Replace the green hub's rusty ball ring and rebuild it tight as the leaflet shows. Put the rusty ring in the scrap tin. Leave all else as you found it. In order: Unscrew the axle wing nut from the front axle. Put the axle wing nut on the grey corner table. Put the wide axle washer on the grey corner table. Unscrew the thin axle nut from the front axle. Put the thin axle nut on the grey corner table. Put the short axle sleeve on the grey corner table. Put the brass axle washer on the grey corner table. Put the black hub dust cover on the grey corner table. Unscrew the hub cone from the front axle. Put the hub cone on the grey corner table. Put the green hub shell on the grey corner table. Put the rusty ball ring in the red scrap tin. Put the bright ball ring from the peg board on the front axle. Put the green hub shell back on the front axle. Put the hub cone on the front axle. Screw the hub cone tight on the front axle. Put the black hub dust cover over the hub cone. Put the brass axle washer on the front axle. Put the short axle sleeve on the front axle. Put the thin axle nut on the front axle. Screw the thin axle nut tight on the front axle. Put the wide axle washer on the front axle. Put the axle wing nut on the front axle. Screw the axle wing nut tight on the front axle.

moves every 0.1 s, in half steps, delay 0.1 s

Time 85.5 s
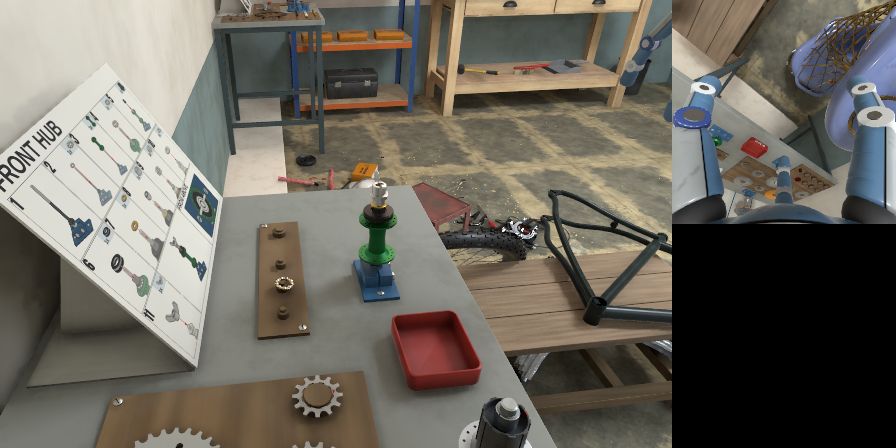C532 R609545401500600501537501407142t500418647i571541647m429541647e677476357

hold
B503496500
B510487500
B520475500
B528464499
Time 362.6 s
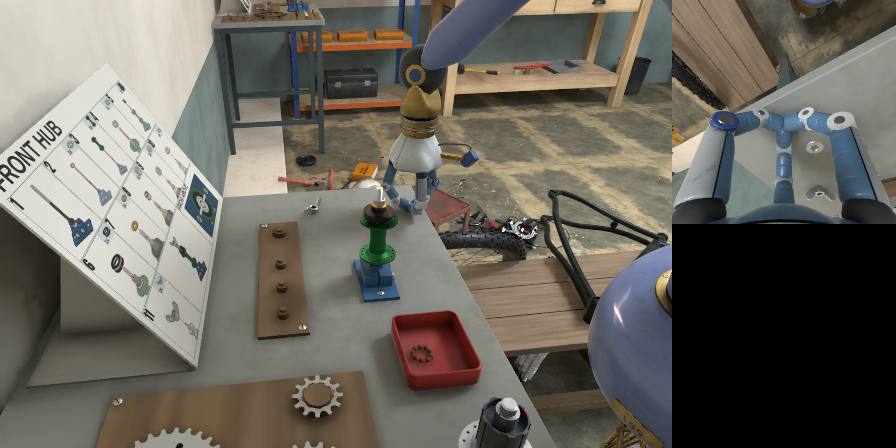C532 R533610441500600500420500439000t500492633i506503633m493504633e584493409

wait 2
Rt500506496i492495493m507495494
Rt500497498i501500496m499500497
Rt500487500i511506499m490506500
Rt500484501i515509500m486508500
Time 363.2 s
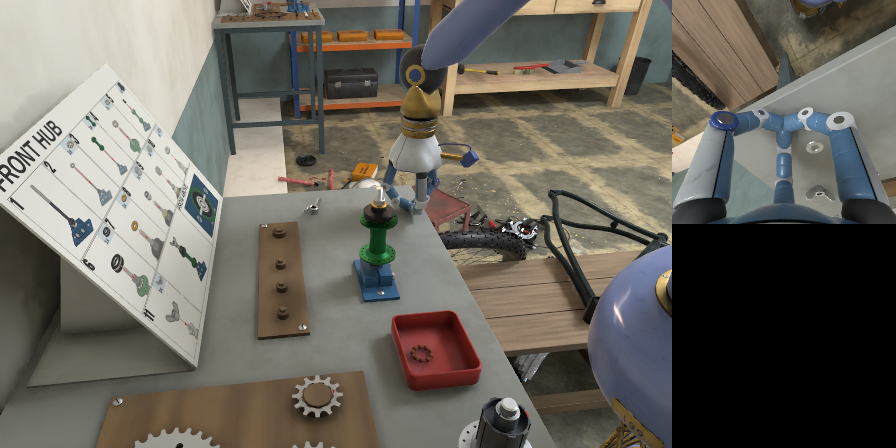C532 R533610441500600500420500439000t500491632i506503632m493504632e584493409

Rt500488501
hold
hold
hold
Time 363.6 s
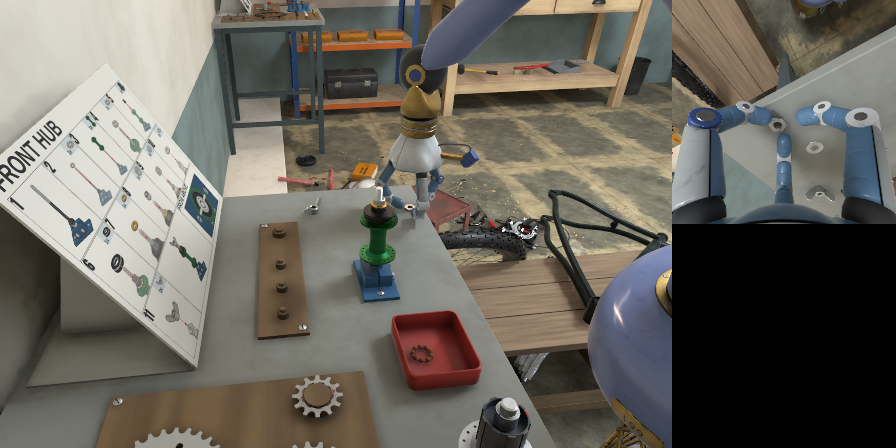C532 R533610441500600500420500439030t500477633i520512633m480512632e584493409

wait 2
R500492500
R500476500
R500472500
R500480500
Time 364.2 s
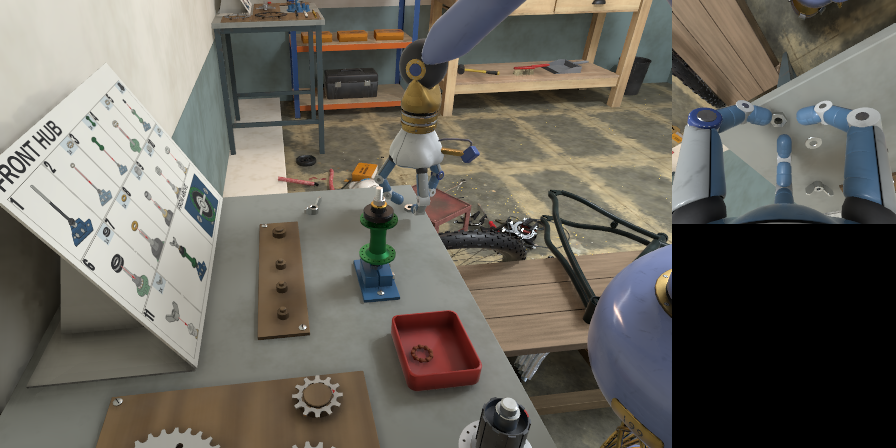C532 R533607441500600500420500439031t500477633i520512633m480512632e585492408

R500490500
hold
hold
hold
R499512507
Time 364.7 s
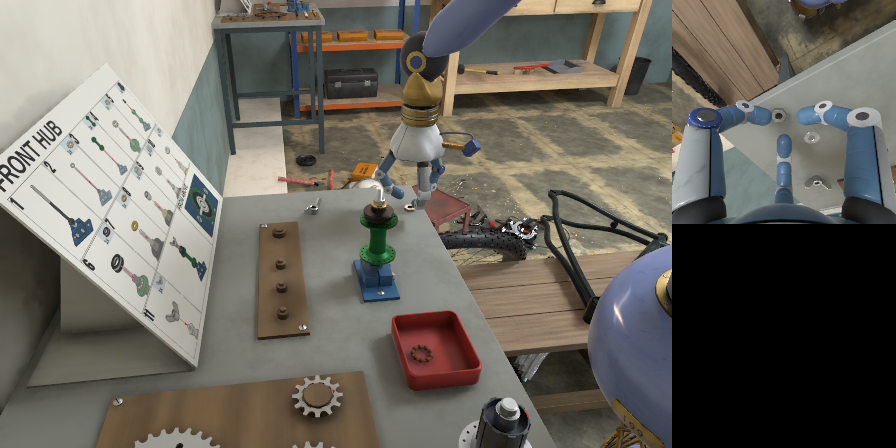C532 R533605441500600500420500439031t500477633i520512633m480512632e586491407

R497524514500498500500
R496526512
R498518505
R501508502500500500500
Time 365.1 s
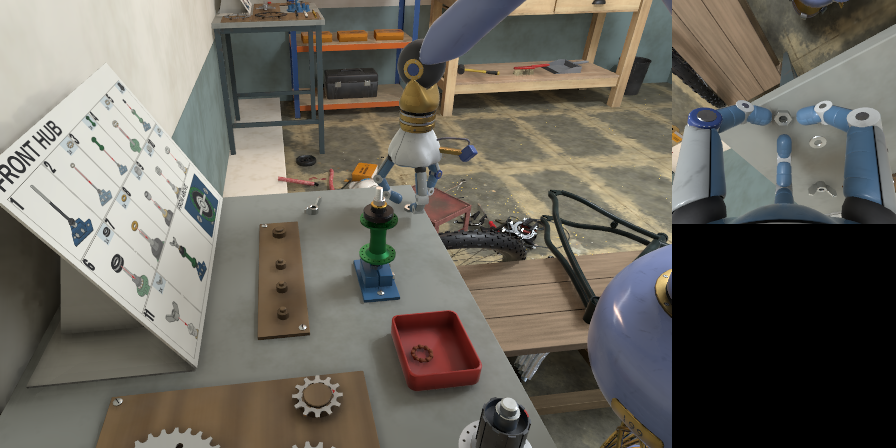C532 R532609443500600500421500439031t500477633i520512633m480512632e584494410

hold
hold
Rt500504500i497498500m502499500
Rt500506500i495497500m504497500
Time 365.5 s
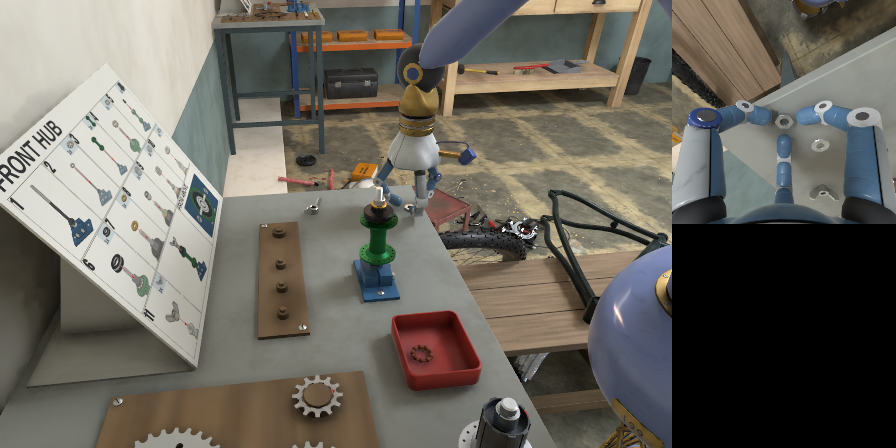C532 R532610443500600500421500439031t500477633i520512633m480512632e584494410

hold
Rt500504500i495497500m504497500
Rt500503500i495497499m504498500
Rt500503500i495497500m504498500
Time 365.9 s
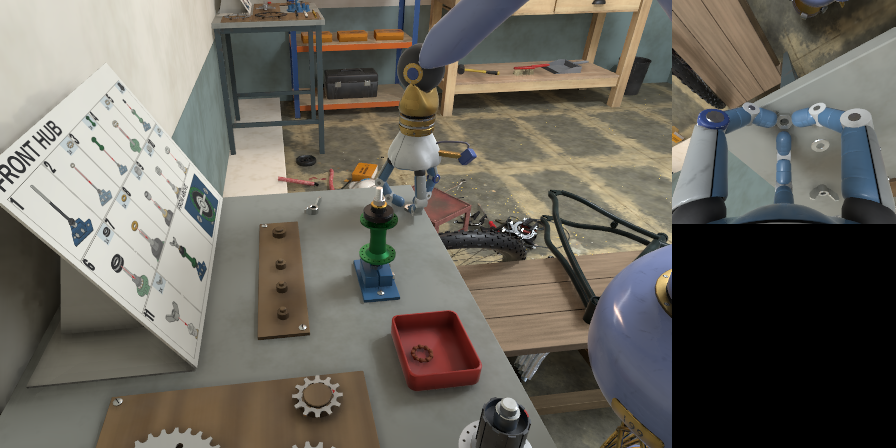C532 R532610443500600500421500439019t500483633i515509633m484509632e584494410

Rt500504500i495497500m504498500
Rt500504500i496497500m504498500
Rt500504500i499500500m501500500
Rt500504500m499501500
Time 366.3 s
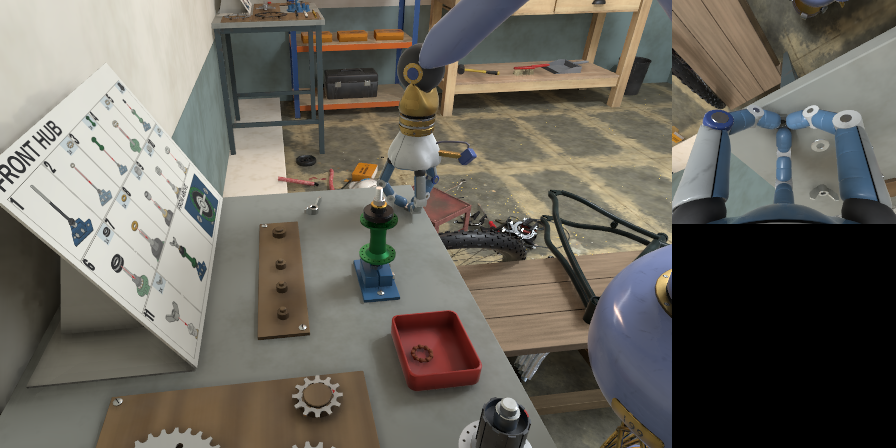C532 R532610443500600500421500439009t500488633i510506633m488507633e584494410

Rt500505500
Rt500505500
Rt500505500
Rt500501499i496497498m503498499
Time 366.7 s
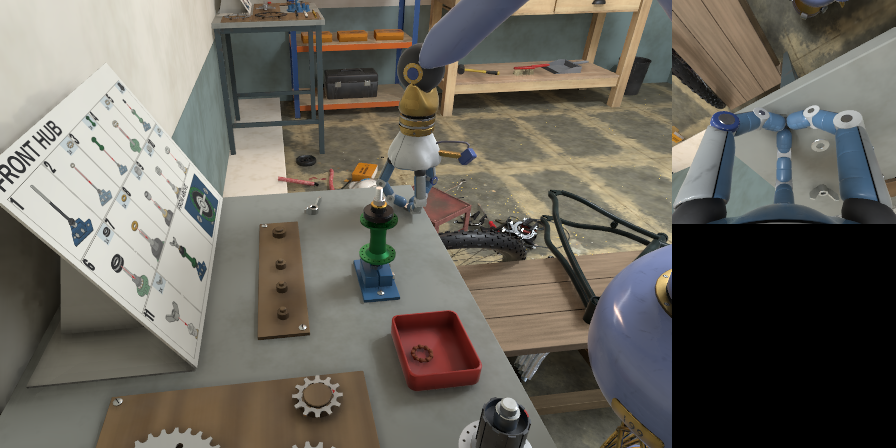C532 R532610443500600500421500439007t500493633i510507633m487508633e584494410

Rt500503497i492495495m507496496
Rt500505496i489493493m510494494
Rt500505496
Rt500501501i498498501m501499502
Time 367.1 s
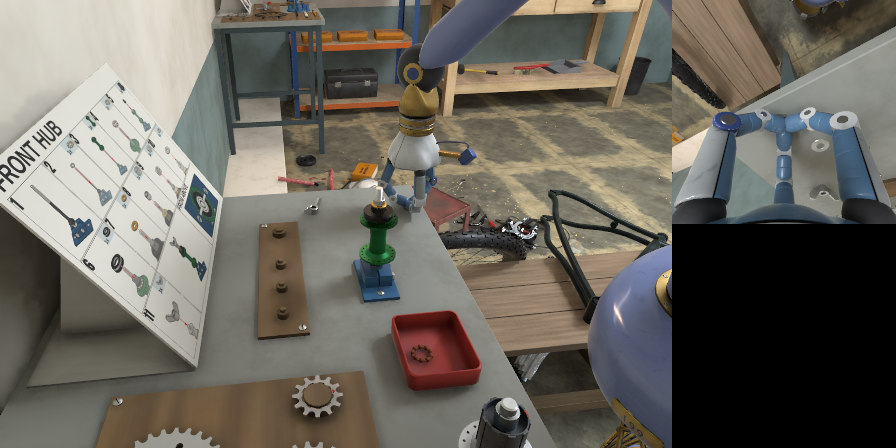C532 R532610443500600500421500439000t500495631i506505632m492505630e584494410

Ri497497501m502499503
Rt500501501
Rm504497500
Rt500501499i499499499m502498499
R500502500t500497499i502501499m499501499
Rt500489500i509505499m492505499
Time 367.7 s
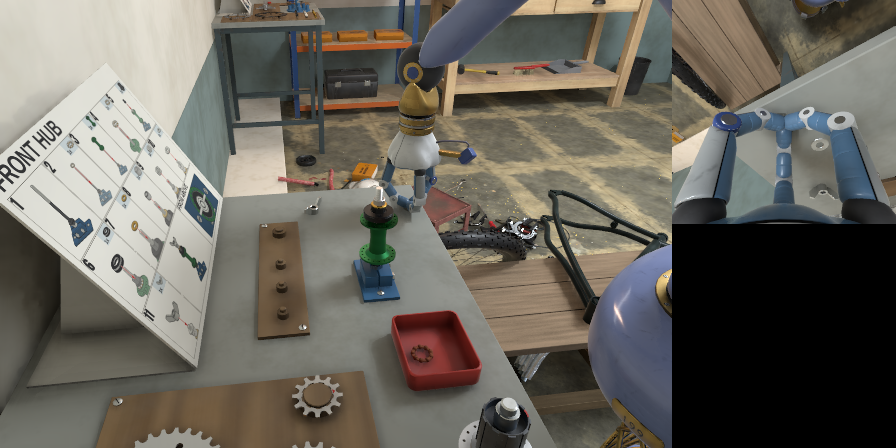C532 R532610443500600500421500439000t500494634i507504634m492504634e584494410

Rt500484501i513507499m488507499
Rt500486500m489506500
Rt500489500i507504500m493504500
Rt500494499
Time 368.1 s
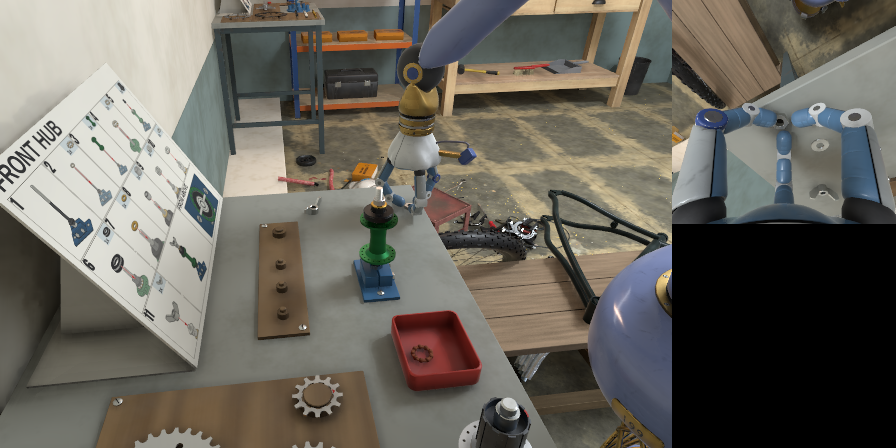C532 R532610443500600500421500439024t500480633i517510633m483510632e584494410

Rt500499499
R500496500t500502500
R500484500
R500472500
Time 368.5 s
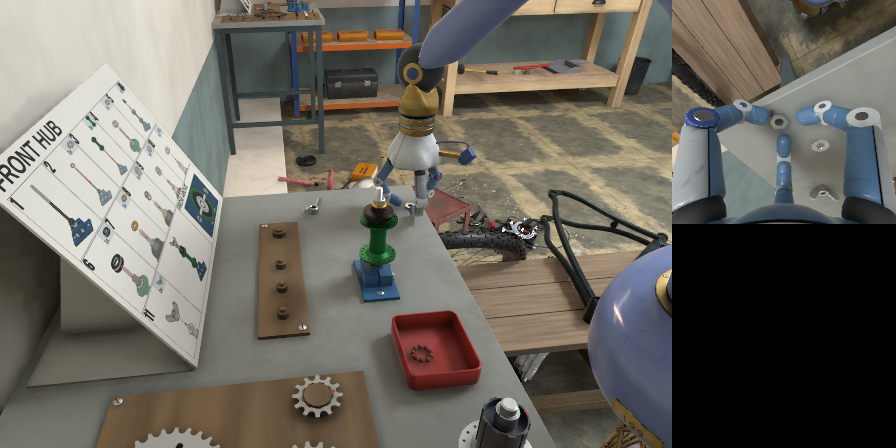C532 R532610443500600500421500439031t500475632i520512633m480512633e584494410

R500474500
R500486500
R500494500
hold
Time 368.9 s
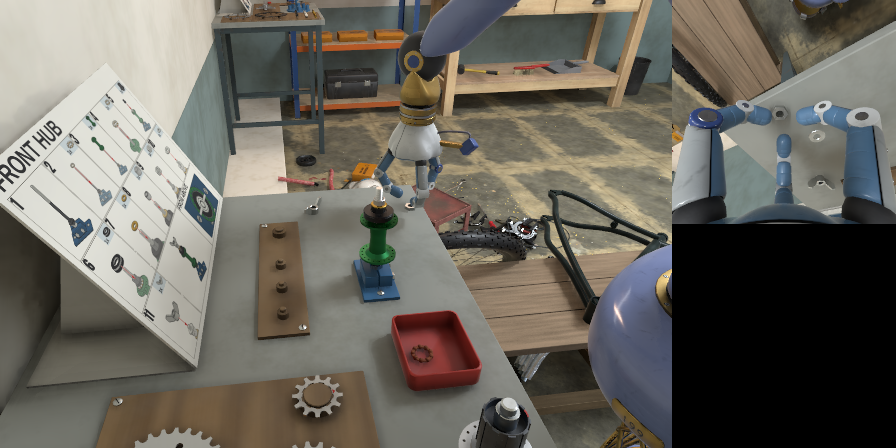C532 R532606443500600500421500439031t500477633i520512633m480512633e585492408

hold
hold
R502514504500502500500
R503524507500504500500
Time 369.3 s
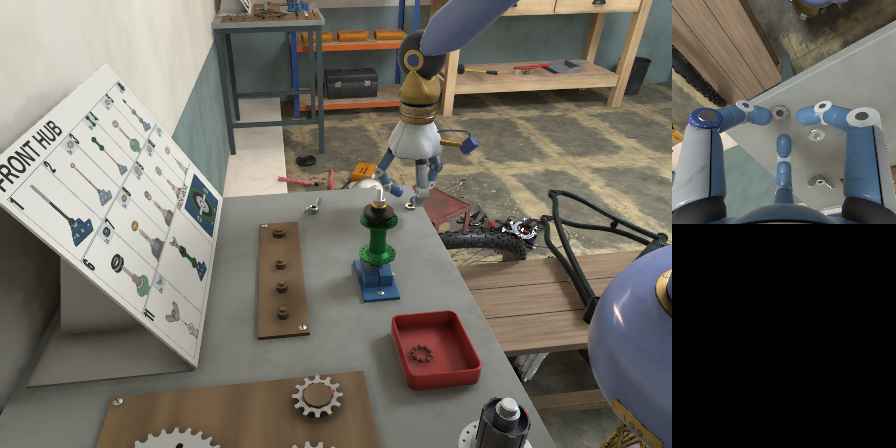C532 R532606443500600500421500439031t500477633i520512633m480512633e585492408

R503524507
R502518504
hold
R500504500
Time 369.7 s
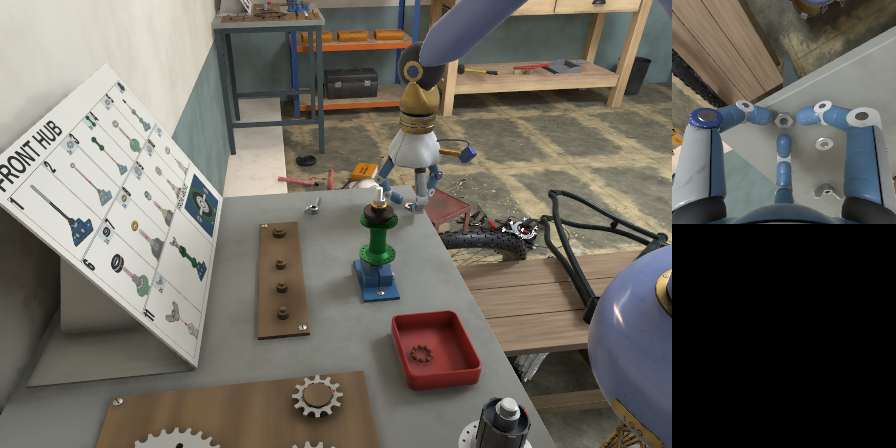C532 R533610445500600500420500440031t500477633i520512633m480512633e584494410

hold
Rt500505500i495497500m504498500
hold
Rm504497500
Rt500504500i495497500m504497500
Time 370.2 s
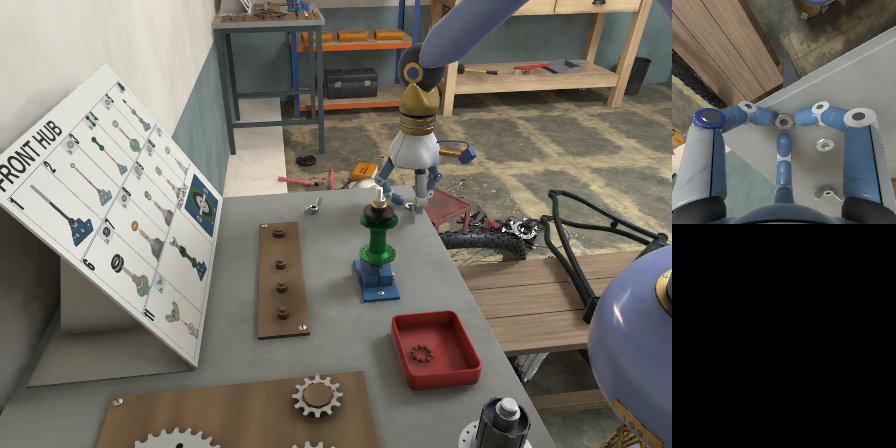C532 R533610445500600500420500440024t500480633i517510633m482510633e584495410

Ri495497500m504497500
Rt500504500i495497500m505498500
Rt500504500i495497500m505498500
Rt500504500i495497500m505498500
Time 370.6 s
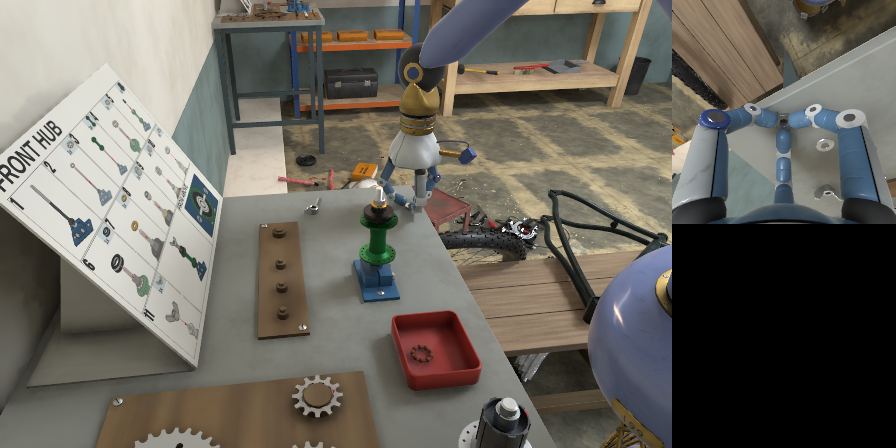C532 R533610445500600500420500440014t500484633i512507633m487507633e584495410

Rt500501498i497498497m503498497
Rt500504496i493496494m506496494
Rt500507494i490494490m510494491
Rt500507495i490495492m510495493
